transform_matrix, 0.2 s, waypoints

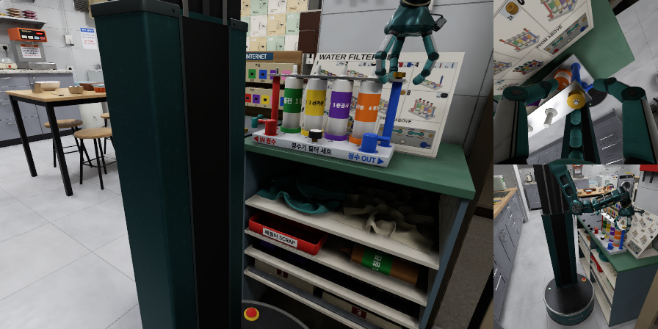R 174 415 961, 0 0 -100, 35 -94 0, 64, tips 0 -40 152, 35 20 152, -35 20 152. Base. Camera 231 -355 983, -49 80 -35, 84 53 2
matrix: 0.936 0.352 0.003 0.174 0.352 -0.936 -0.002 0.415 0.002 0.003 -1.000 0.961; gripper: 0.064; thumb: 0.000 -0.040 0.152; index: 0.035 0.020 0.152; middle: -0.035 0.020 0.152
base: 0.000 0.000 0.000

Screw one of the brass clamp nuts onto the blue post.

matrix: 0.936 0.352 0.003 0.174 0.352 -0.936 -0.002 0.415 0.002 0.003 -1.000 0.967; middle: -0.035 0.021 0.152
